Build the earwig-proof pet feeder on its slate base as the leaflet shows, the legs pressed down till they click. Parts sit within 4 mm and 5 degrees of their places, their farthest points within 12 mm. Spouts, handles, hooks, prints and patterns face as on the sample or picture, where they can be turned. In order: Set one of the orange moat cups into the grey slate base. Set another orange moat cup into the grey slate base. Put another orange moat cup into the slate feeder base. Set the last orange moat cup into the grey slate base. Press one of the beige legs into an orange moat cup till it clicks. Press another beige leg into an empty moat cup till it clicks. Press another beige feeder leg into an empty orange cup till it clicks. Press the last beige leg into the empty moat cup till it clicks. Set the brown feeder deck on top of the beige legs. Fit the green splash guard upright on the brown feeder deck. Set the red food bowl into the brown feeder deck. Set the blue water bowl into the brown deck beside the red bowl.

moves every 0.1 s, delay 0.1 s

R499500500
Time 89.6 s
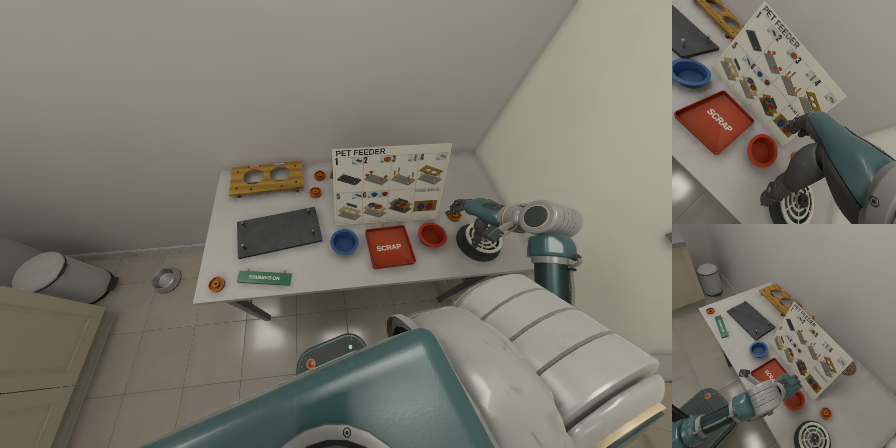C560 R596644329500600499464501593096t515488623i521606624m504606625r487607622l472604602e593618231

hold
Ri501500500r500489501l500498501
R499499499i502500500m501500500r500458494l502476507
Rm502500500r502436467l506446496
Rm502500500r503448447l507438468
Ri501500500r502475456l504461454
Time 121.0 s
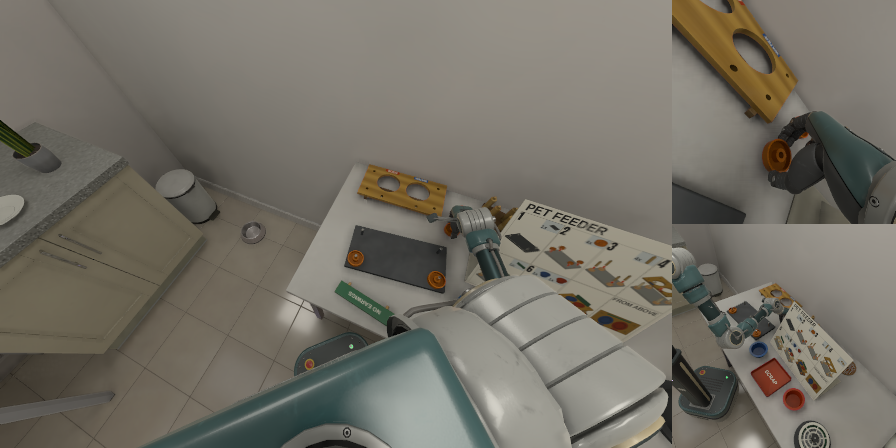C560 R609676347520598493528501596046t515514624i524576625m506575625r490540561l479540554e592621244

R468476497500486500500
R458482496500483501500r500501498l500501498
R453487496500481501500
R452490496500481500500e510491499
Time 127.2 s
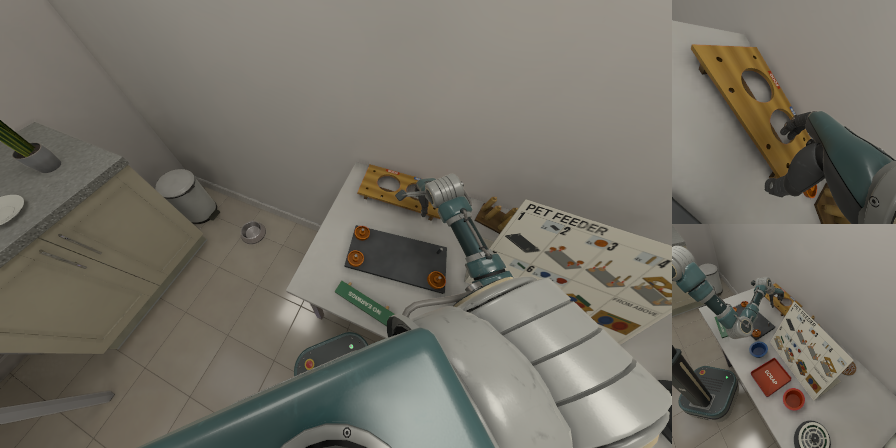C560 R581663364519598497507501600072t515503624i524590625m506590625r490541566l479539560e591621260

R543501506500520499500
R544500505500520499500
R545501503500520499500
R544501501500520499500
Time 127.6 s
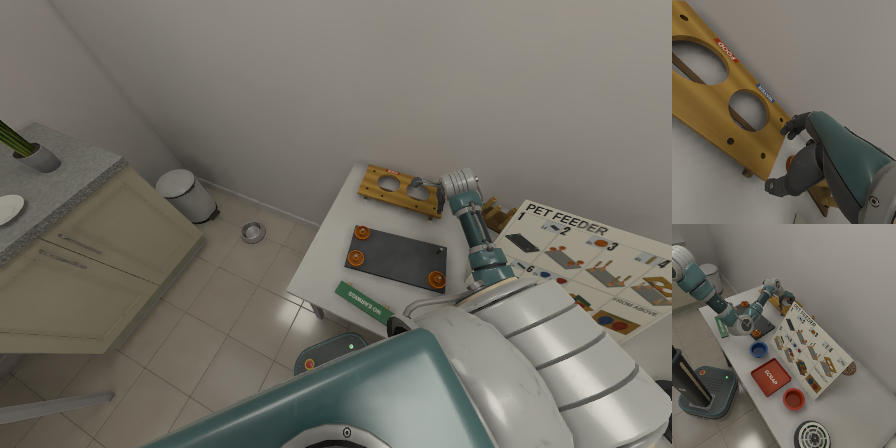C560 R598663366518598492535501594072t515503624i524590625m506590625r490541566l479539560e590621264

R544502500500521499500
R544504500500521499500
R541509500500519499500
R537514500500517499500
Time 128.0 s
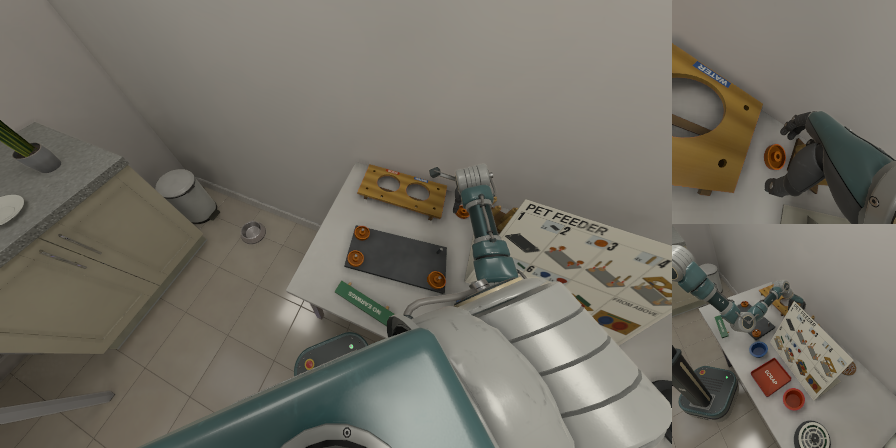C560 R616665367516598487560501580072t515503624i524590625m506590625r490541566l479539560e588620269

R523519499500512499500
R510519499
R501513498
hold
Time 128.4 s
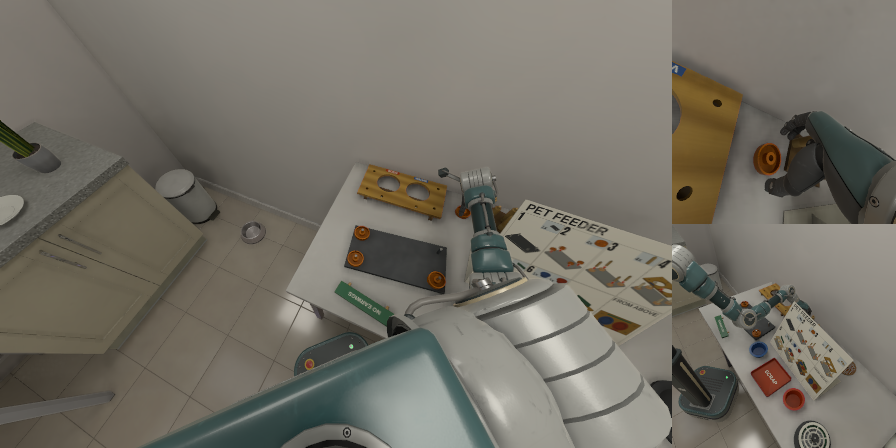C560 R624673367514598485570501571072t515503624i524590625m506590625r490541566l479539560e586620274

hold
hold
R498504498500501500500t500502500i500497500m500497500
R498509497t500505500i500495500m500495500
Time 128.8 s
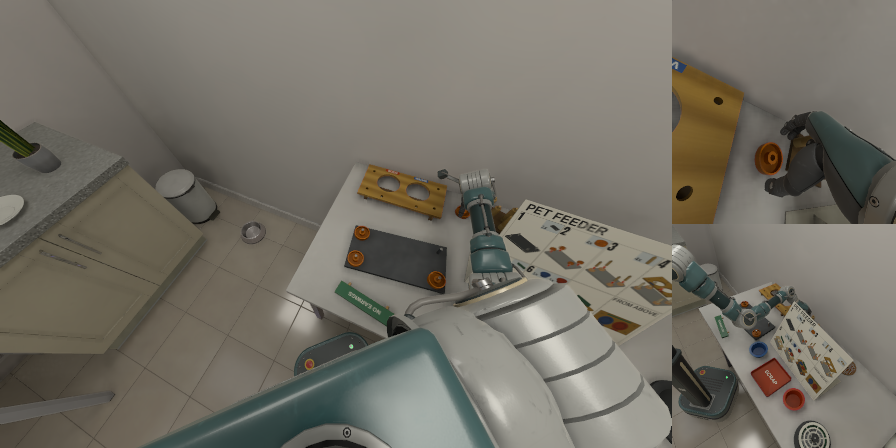C560 R625673367515598485570501571072t515503624i524590625m506590625r490541566l479539560e586620274

R498511497i500495500
R499509497t500504500i500495500m500495500
R499507498t500504500i500495500m500495500
R499504498t500504500i500495500m500495500
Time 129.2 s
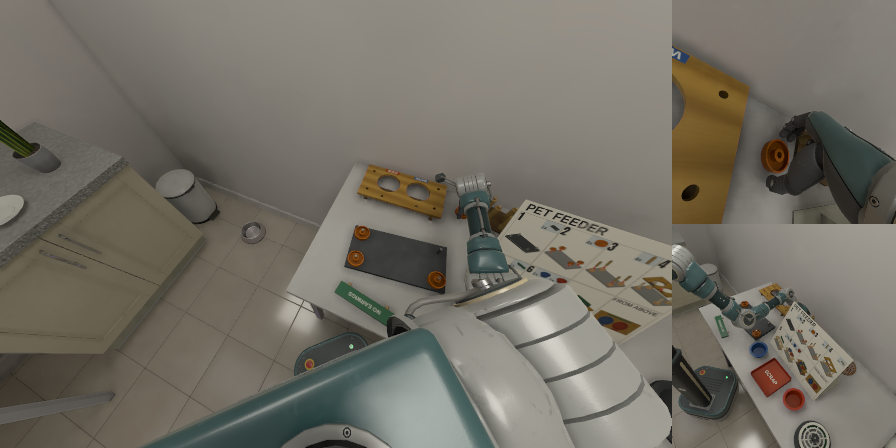C560 R624678366514598484571501571061t515508624i524584625m506584625r490541566l479539560e585621274

R499501499t500504500i500495500m500495500
Rt500504500i500495500m500495500
Rt500504500i500495500m500495500
Rt500504500i500495500m500495500
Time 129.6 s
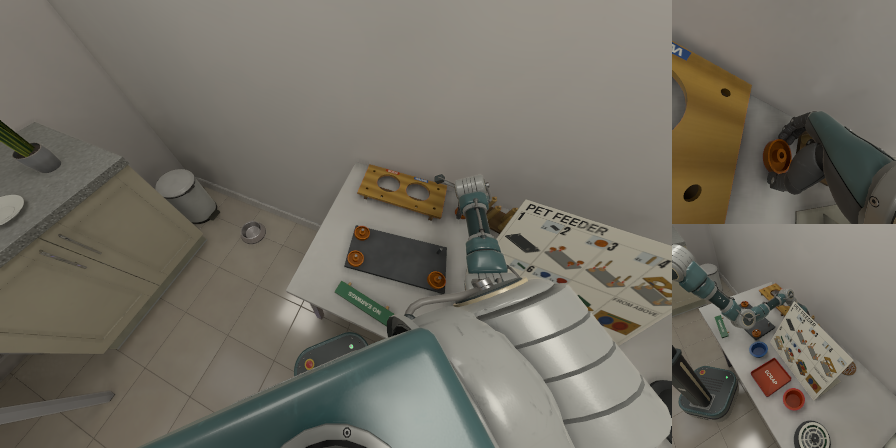C560 R624678366515598484571501571050t515512624i524578625m506578626r490541566l479539560e585621274

Rt500499500i500499500m500495500
Rt500504500i500499500m500498500
Rt501512498i499496499m500496498r500500498l500500498
Rt501520497i499492498m500494497r500500497
Rt501520497i499491498m500492497l500500497
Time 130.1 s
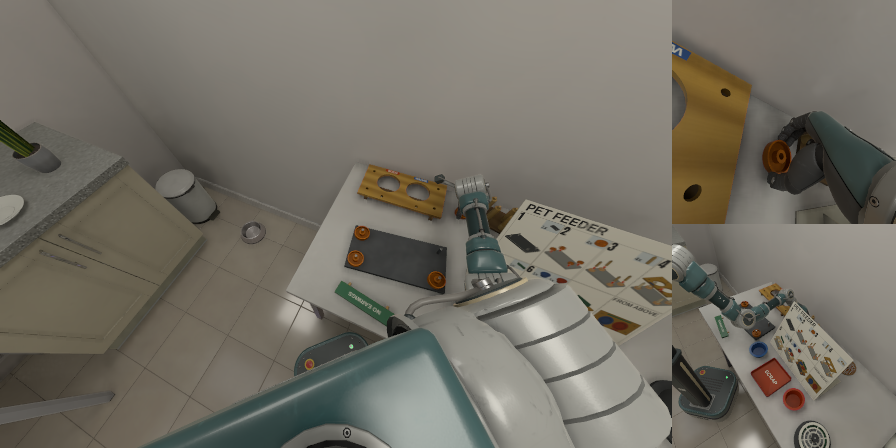C560 R624678366515598484571501571048t515513624i524576625m506576626r490541566l479539559e585621274

Rt501519497i499489498m500490497r500500497
Rm500490498r500500497l501500498
R500494499l501501498
R500485499i499490499r500500497l501501498
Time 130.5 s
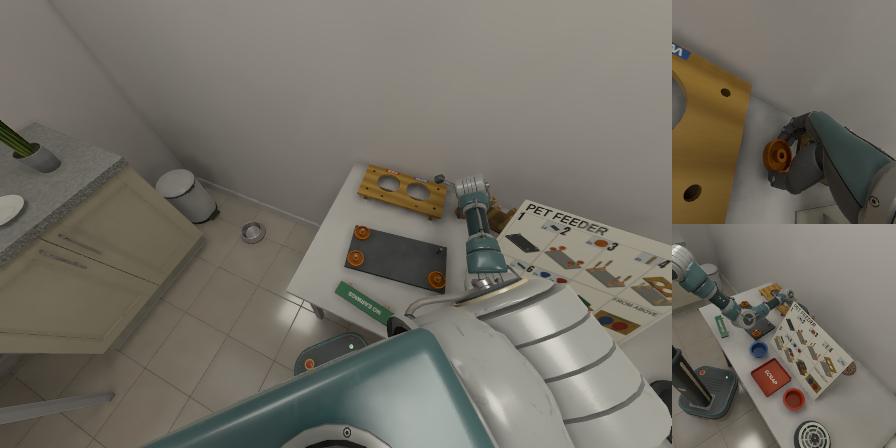C560 R624678366515598484571501571046t515514624i524575625m506575625r490541562l479540556e585621274

R495476495
R486471488t501520497r499500497l500500498
R475474478501496500500
R467479471501490500500r500501498l500500498e508506463
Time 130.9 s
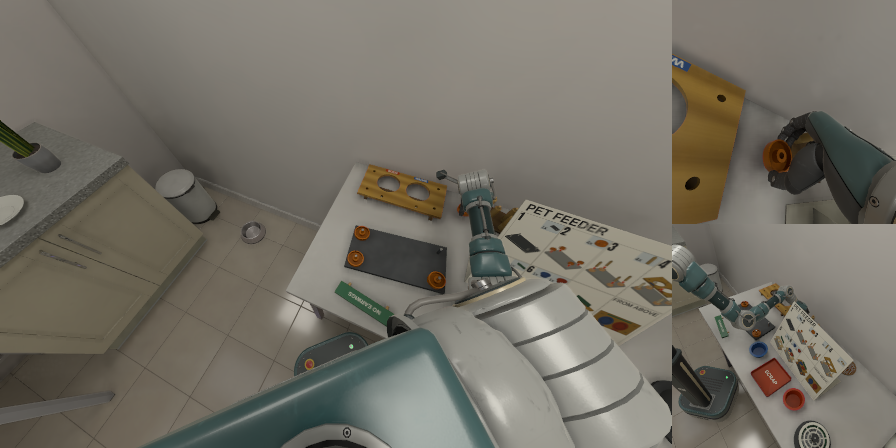C560 R622671364515598485571501571046t515514624i524575625m506575625r490541559l479540554e586621271

R463485465500485501500e509504455
R464487462500482501500e510500453
R466489459500481501500r499501499l500501499
R468490458500481501500
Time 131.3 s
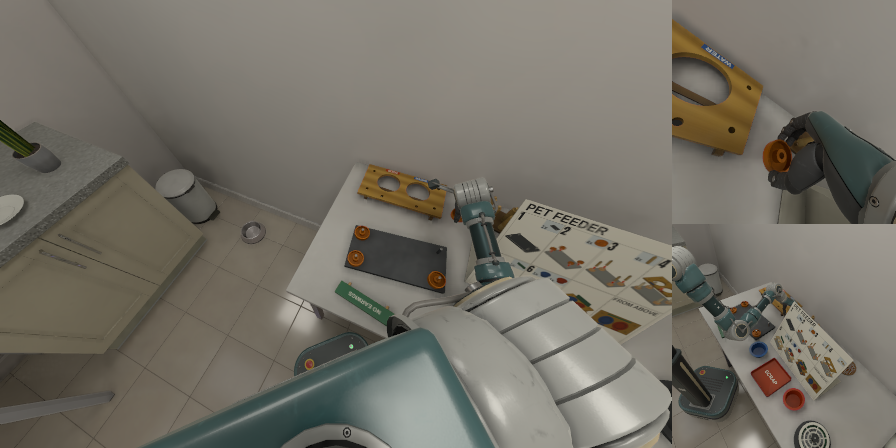C560 R609663352517598489557500582046t515514624i524575625m506575625r491541557l479540552e589623255

R470490457500481501500
R471490456500481501500
R473492457500482501500
R475496460500483501500
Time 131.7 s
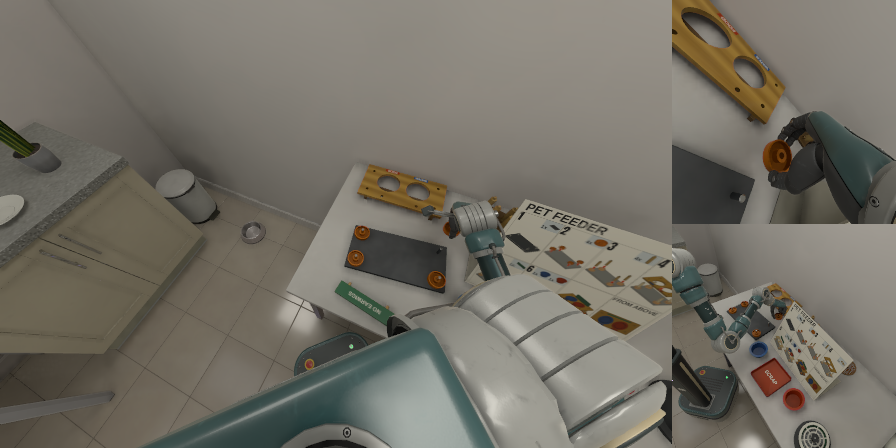C560 R597659336518598493534500594046t515514624i524575625m506575625r490542556l478541551e592620234

R481504469500487501500
R488512482500493501500
R495514493499497501500
R498509499
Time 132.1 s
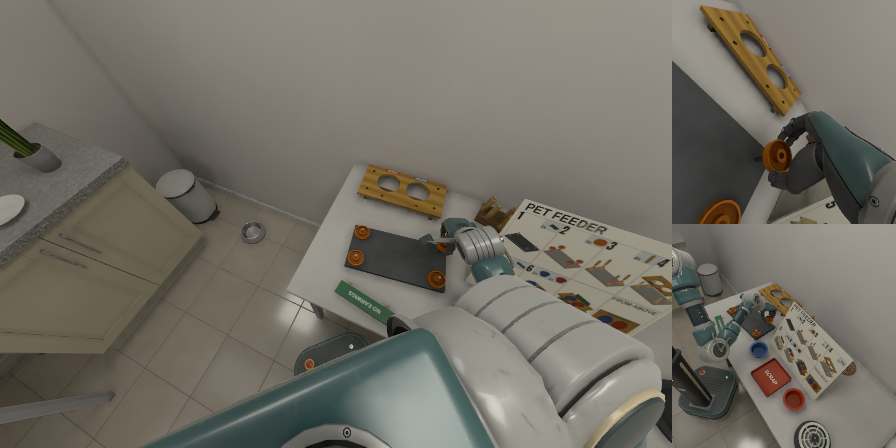C560 R590660324518598497516500599046t515514624i524575625m506575625r490542556l478541551e593615220

hold
hold
hold
hold
hold
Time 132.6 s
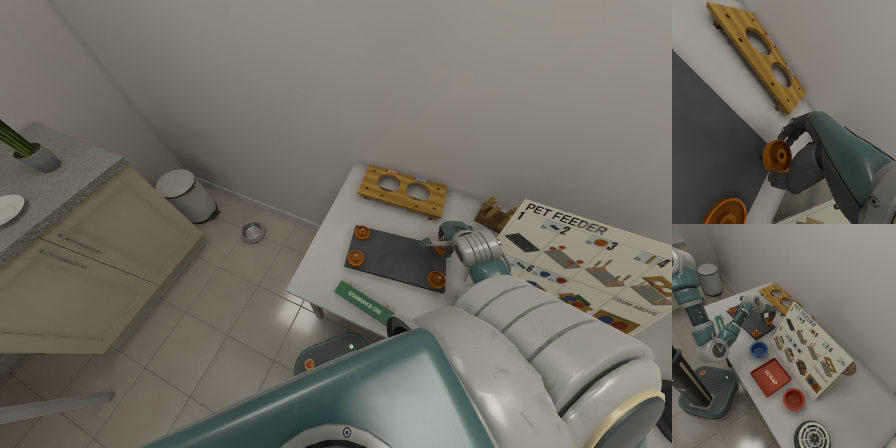C560 R589662323518598496515501599046t515514624i524575625m506575625r490542556l478541551e593615220

R499500501
hold
hold
R499500500
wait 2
R499502500501500500500t503520497r500501499
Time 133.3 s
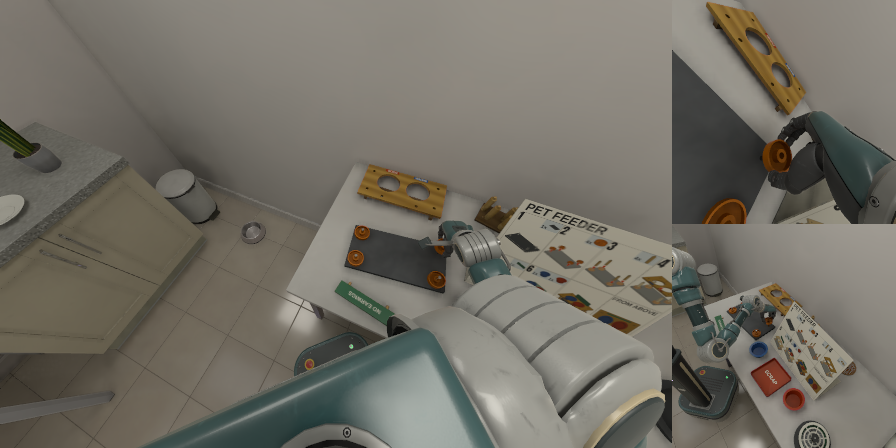C560 R589663324518598496515501599046t515514624i524575625m506575625r490542556l478541551e593615220

R500504501
R500506500
R499506501
R499508500
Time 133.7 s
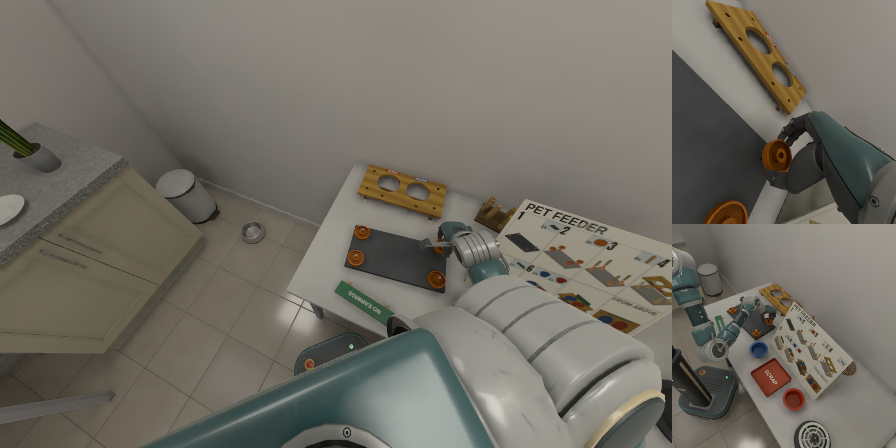C560 R590664324518598497515500599046t516514624i524575625m506575625r490543556l478542551e592615220

R499510500
R499513499t500520497
R499514499
R499514500
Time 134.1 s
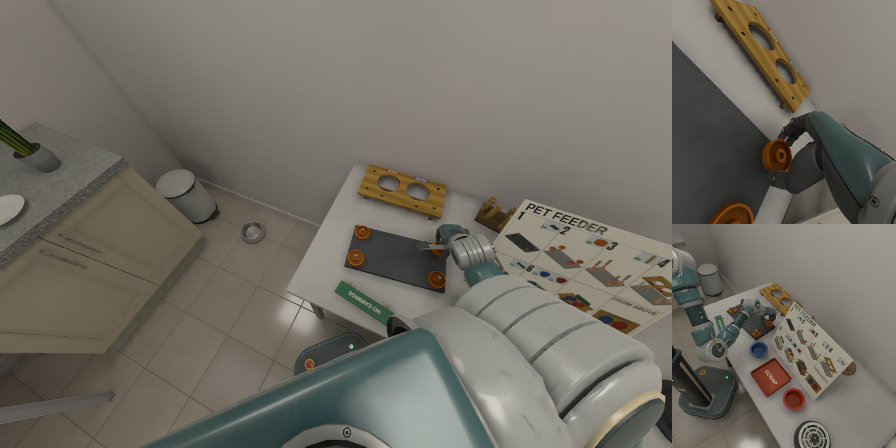C560 R590669324518598497515500599046t516514624i524575625m506575625r490543556l478542551e591616220

R499512500
R499508500e501500501
R499505500
hold
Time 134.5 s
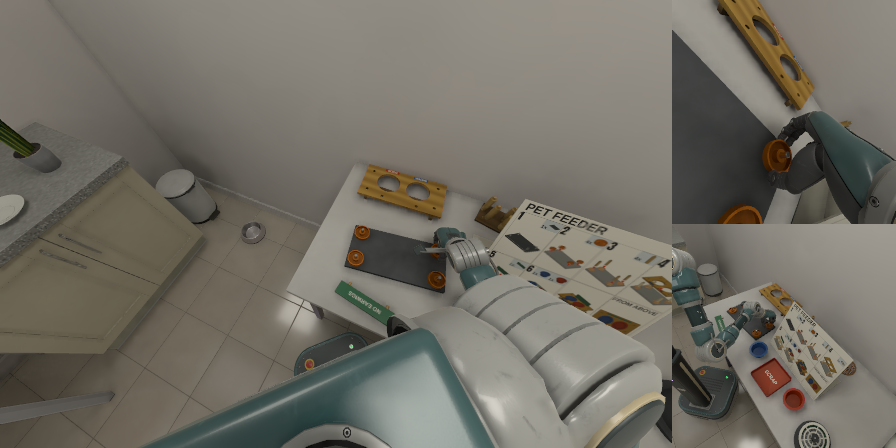C560 R590673324518598497515500599046t515514624i524575625m506575625r490543556l478542551e590617220

hold
hold
R499501499t501515498i499492499m500493499
Rt500505500i500497500m500498500
Rt500499500i500501500m500501500
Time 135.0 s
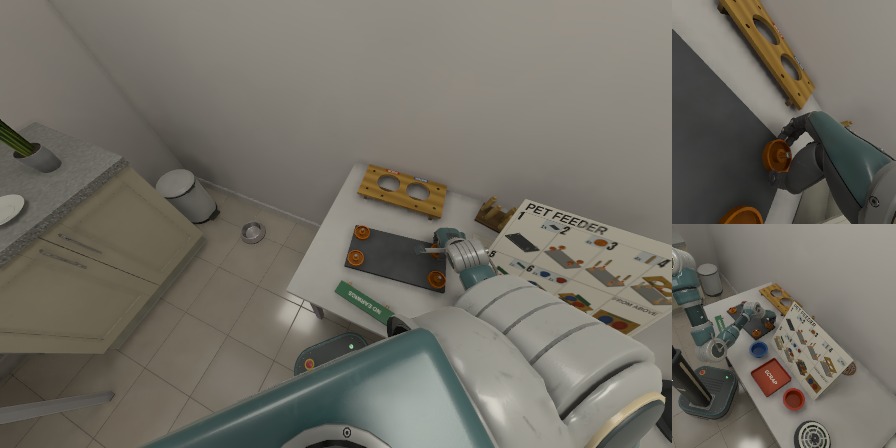C560 R590674324518598497515500599046t515514624i524575626m506575625r490543556l478542551e590617220

R499500500t500499500i500501500
R499498500t500499500i500502500m500502500
R499494500t500498500i500502500m500502500
R499488500t500495500i500507500m500507500r500499501l500499501
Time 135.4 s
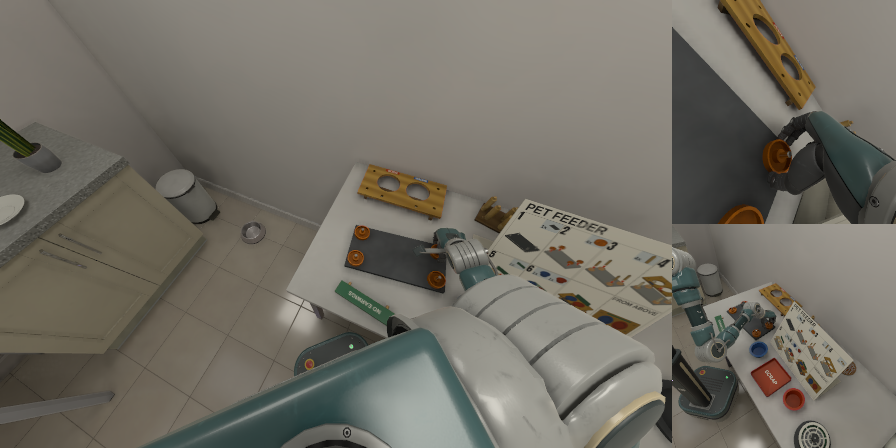C560 R590674324518598497515500599050t515512624i524577626m506577626r490543556l478542551e590617220

R499485500t500493500i500510500m500509500r500497503l500499504
R499489500t500496500r500498506l500499503
Ri499504500r500499504l501499506
Rr500500503l501499504
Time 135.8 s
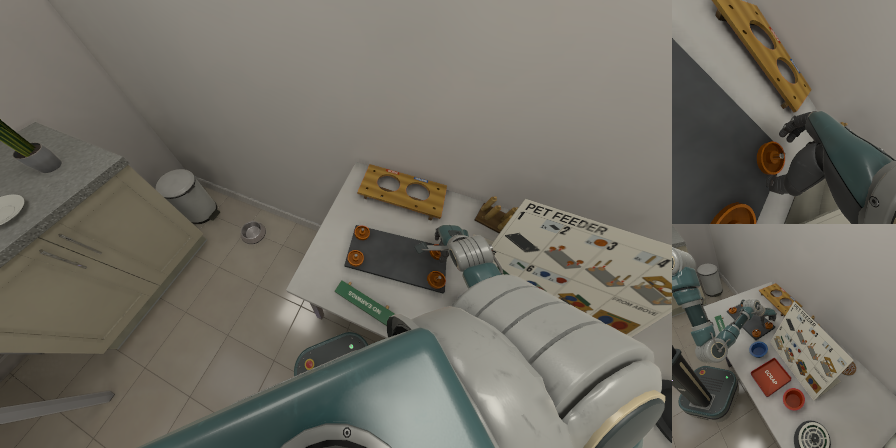C560 R590669324518598497515500599064t515506624i524586626m506586626r490540559l478540554e591616220

Rr500500502l501499504
Rr500500502l500500502
Rr500500502e492505499
Rr500500502l500500501e476516498
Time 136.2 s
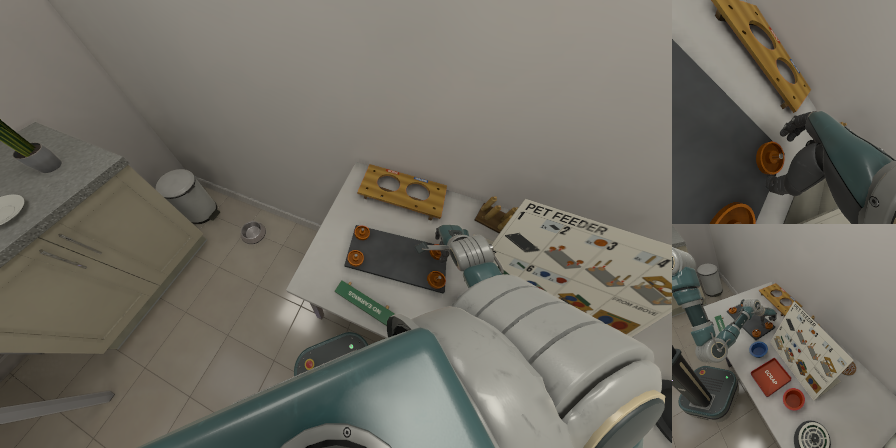C560 R590669324518598497515500599065t515506624i523587626m506587626r490540563l478539559e591616220

Rr500500502e462524498
Rr500500502e455526501
Re454524504
R499500501e453522508
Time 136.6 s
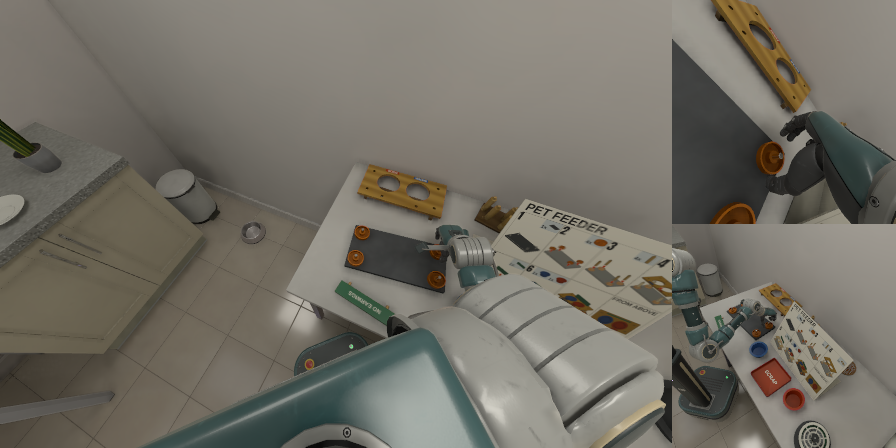C560 R590669324517598497515500599065t515506624i523587626m506587626r490540565l478539560e578624219

R499500501500500499500e453520511
Re455517513
Re470511510
hold
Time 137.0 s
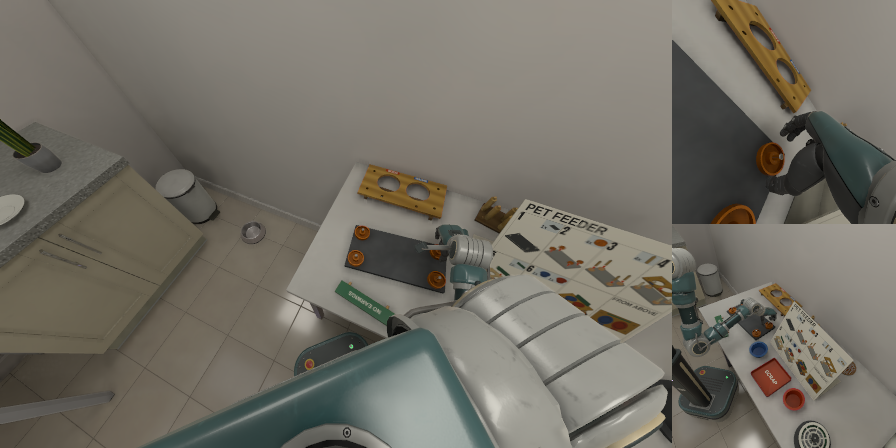C560 R590669324518598497515500599065t515506624i523587626m506587626r490540566l478539560e560632223

hold
R500498499i500501500m500499500
R499490500t500506500i500496500m500494500e512497499
R500480503500501500500t500512500i500490500m500488500e523495500
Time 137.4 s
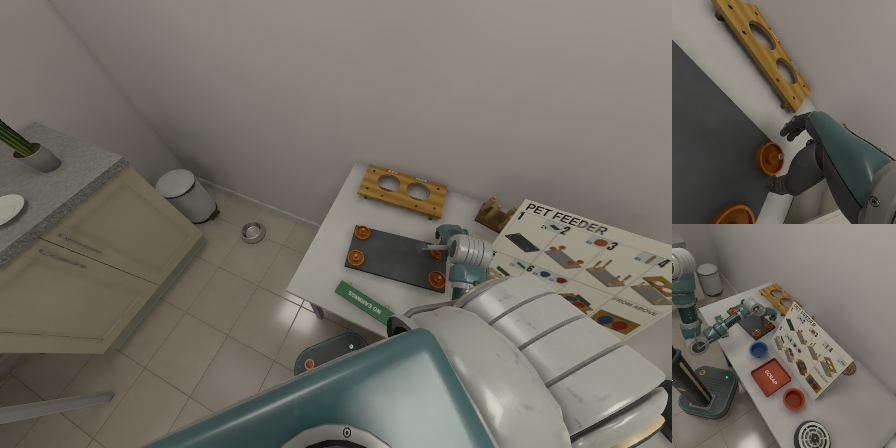C560 R590669324518598497515500599065t515507624i523587626m506586626r490540566l478539560e556633224

R507475514501506500500e530496512
R514476525502512499500t500504500i500491500m500494500e532498526
R518481536502517498500t500503500m500498500e525502539
R520486540502519498500t500500499i500498500m500498500e511506548
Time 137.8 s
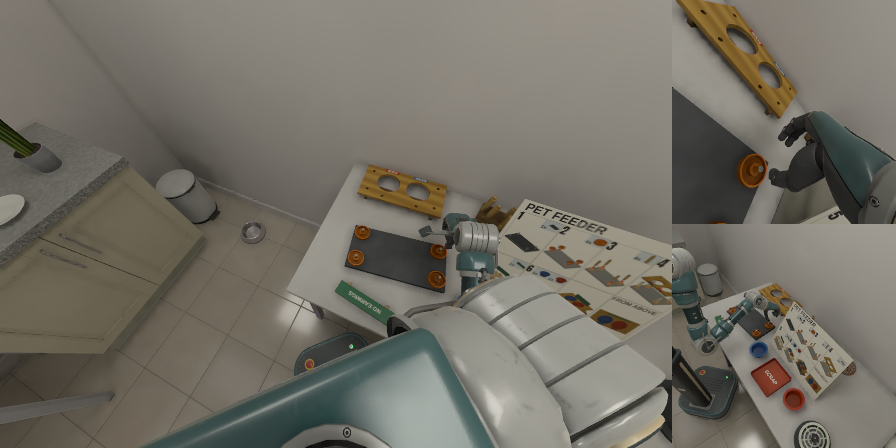C560 R594660331519598497526498597044t515517624i523576626m506575626r490540566l478539560e566632228

R522489540502520498500t501507499i500497499m500495499r500500499l501500499e499507553
R525490538502521497500t500499500i500499500m500499500r500500501l501500500e495505553
R529490534502521496500t500501501m500501500
R533491530502520496500r500500501
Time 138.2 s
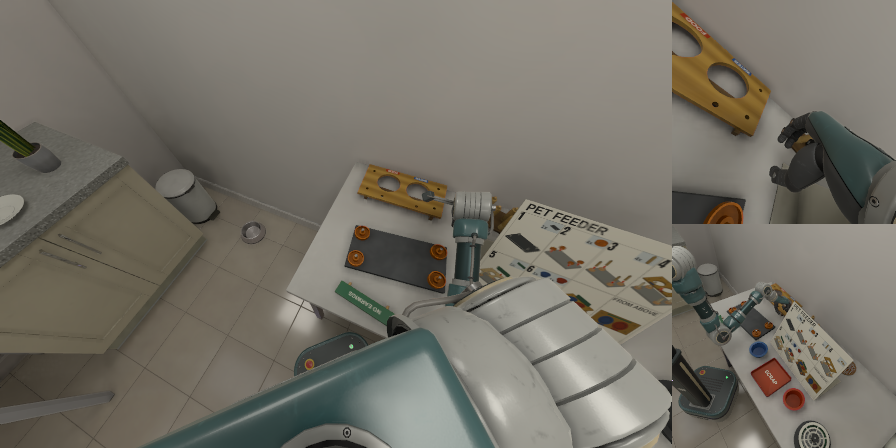C560 R603656346520598494552495585038t515520624i523574625m506572625r490540566l479539559e568634248

R538490525502520497500
R541490520502520497500
R543490514502520496500
R543491510501520496500
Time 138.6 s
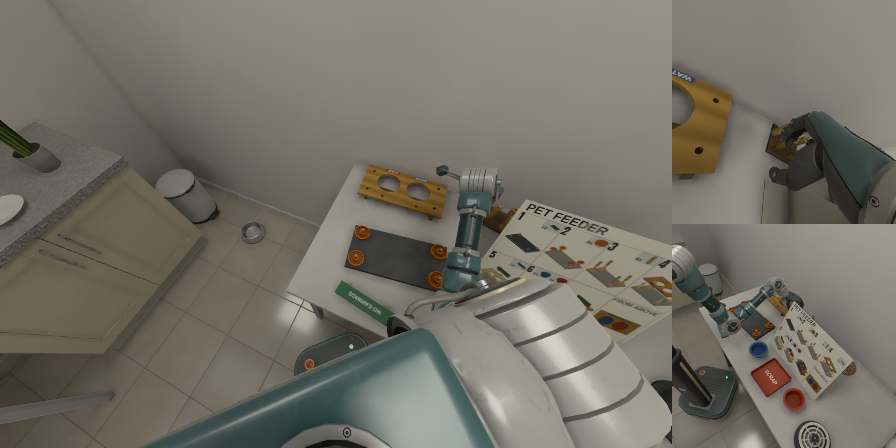C560 R619652356522597490573490568039t515519625i523574626m506574625r490540566l479539560e568632266

R544492507501520496500
R545494506501520496500
R544500505500518496500
R540506504500516497500
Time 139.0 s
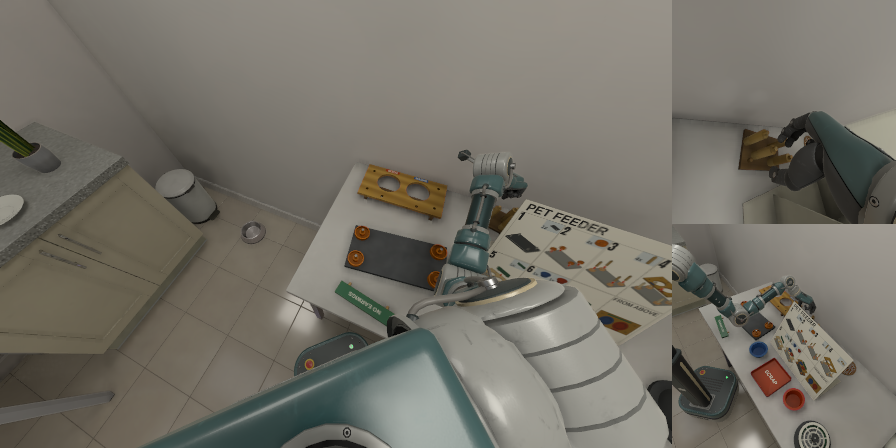C560 R637650359523596485588486545039t515519625i523574626m506574625r490540566l479539560e572626279

R526513502500510498500
R511517500
R500513498
hold
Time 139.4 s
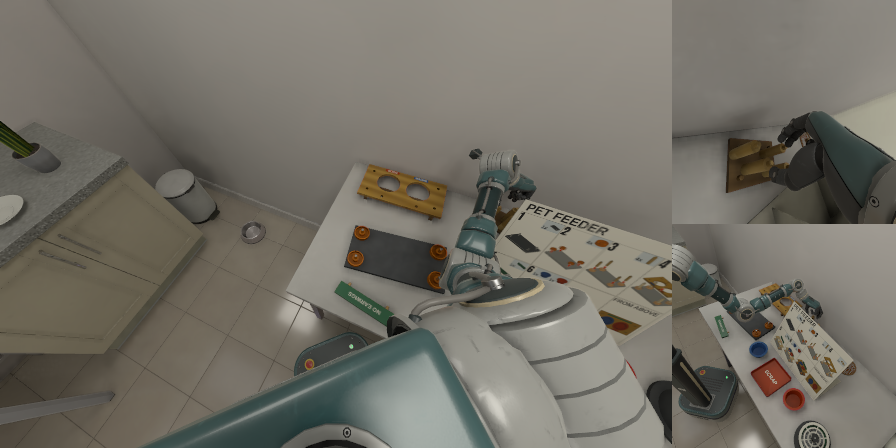C560 R646656360523596482593484534039t515520625i523574626m506574625r490540566l479539560e575621286

hold
hold
R499500499
hold
hold
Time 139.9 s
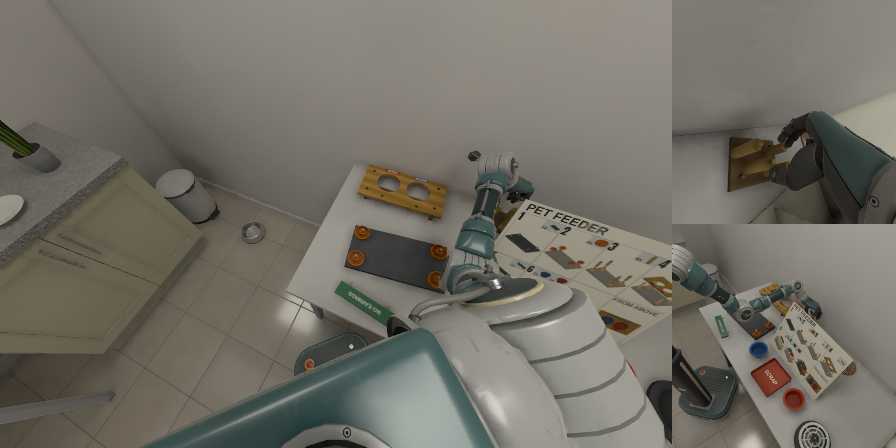C560 R646656360523596482593484534039t515520625i523574626m506574625r490540566l479539560e575621285

R499499498
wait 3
R497507497501501500500t500507500i500494500m500495500
R495516495501501501500
R494521495i500493500m500495500
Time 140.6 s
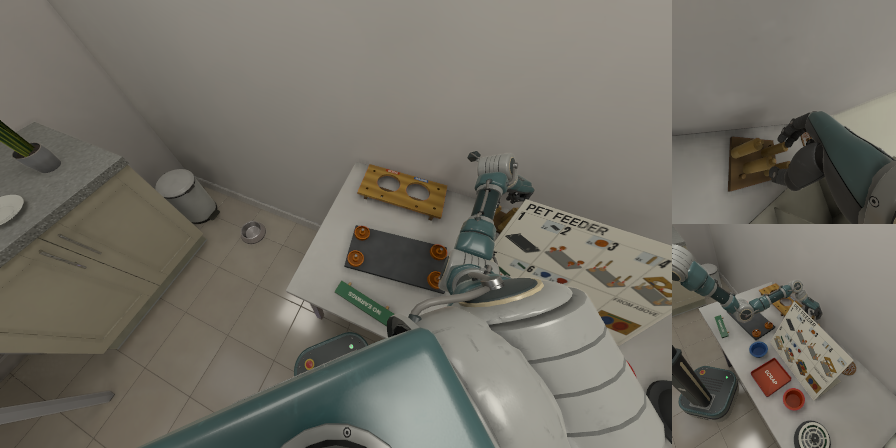C560 R645657360523596482593484534037t515521625i523573626m506573626r490540566l479539560e574622285

R496517497t500506500i500493500m500494500
R498512498t500505500i500493500m500495500
R499507498t500505500i500493500m500494500
R499503498t500506500i500493500m500494500
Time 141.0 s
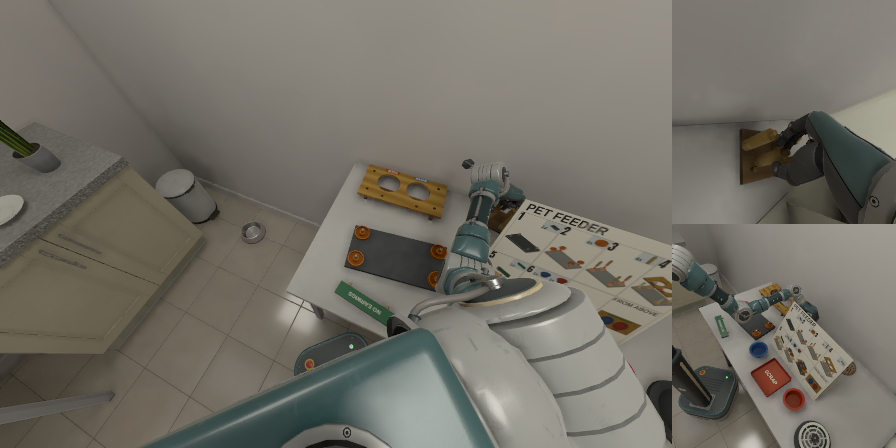C560 R644664359522596482593484533021t515529625i523564626m506566626r490540566l479539560e573623284

Rt500506500i500493500m500494500
Rt500504499i500497499m500499499
Rt501509497i499496498m500497498r500500498l500500499
Rt501514495i499494497m500495497r500500497l500500497
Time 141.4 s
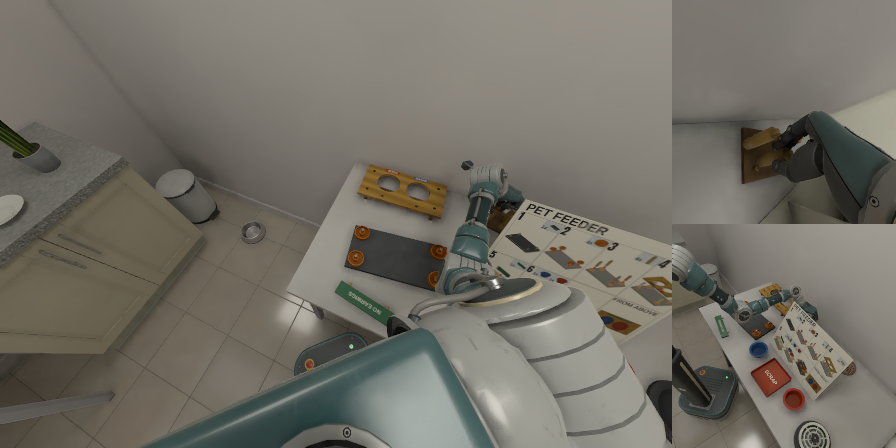C560 R644665359523596482593484533015t515531626i524559627m506562626r490540566l479539560e573623284

Rt501514495m500494497
Rt501514495i499492497m500492497r500500497l501500497
R500499499r500500497l501501498
Rt502514496l501501498
Rr500500497l500500498
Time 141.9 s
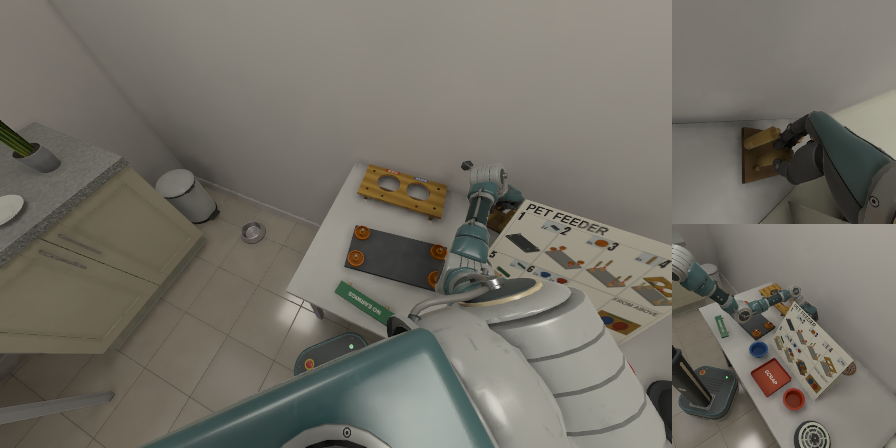C560 R644665359522596482593484533013t515532624i524558625m507562625r490540562l479540556e573623284

hold
Rm499493498r500500497l500500498
hold
hold
Rr500501498l500501498
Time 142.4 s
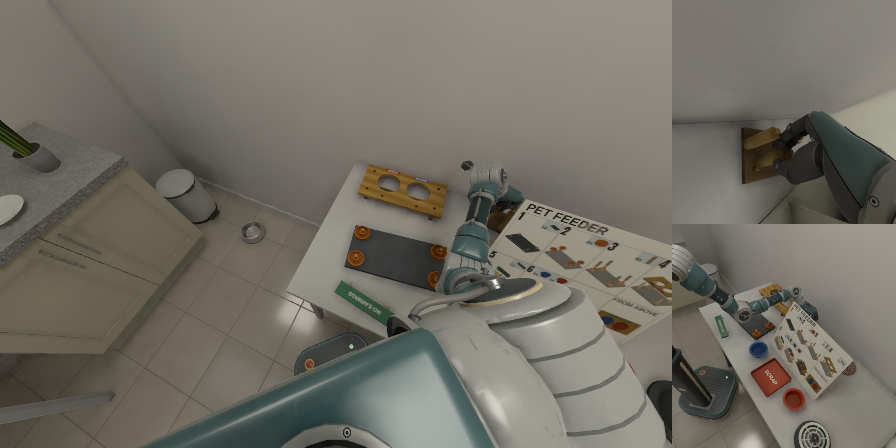C560 R644665359522596482593484533013t515532624i524558625m506562626r490540559l479540553e573623284

hold
hold
R500488498i498493498m500493497r499502499l500501499
R498477499500498500500
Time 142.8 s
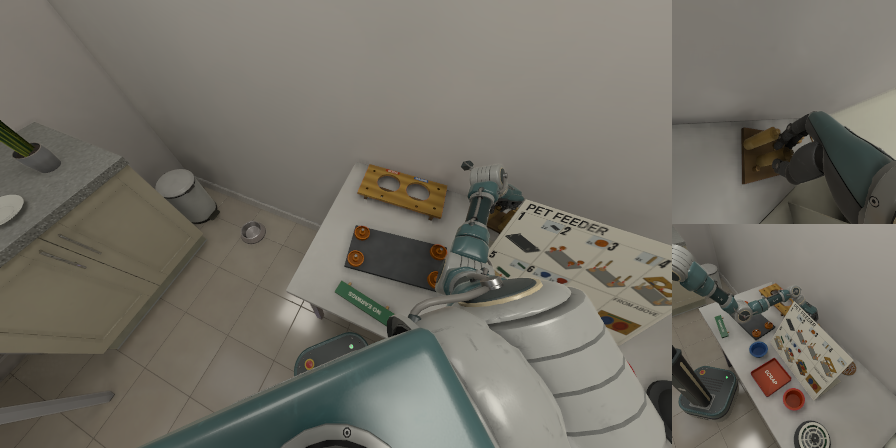C560 R644665359522596482593484533013t515532624i524558625m506562626r490541557l478541551e573623284

R488468500500492500500e504502491
R474468502500484500500
R458474503500477500500
R447483505500473500500
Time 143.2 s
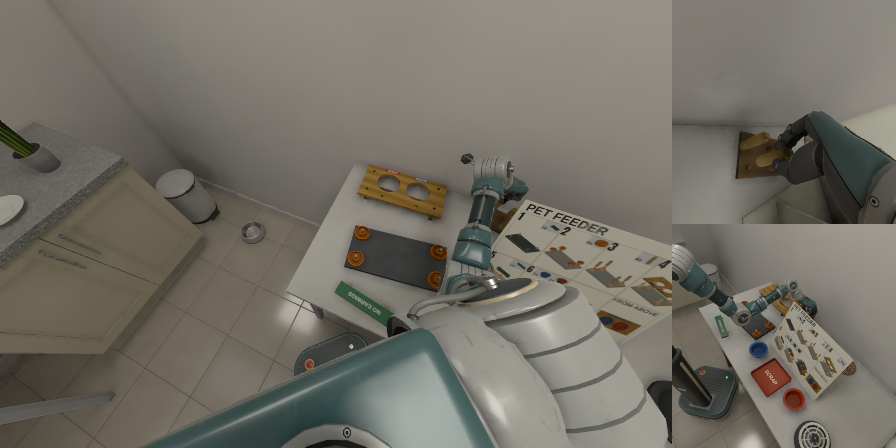C560 R638654360525596486587484546013t516532624i524558626m506562625r490542556l478542551e573625280

R441492504500470500500
R440495501500470501500
R440498495500470501500
R441497489500470501500e503507462
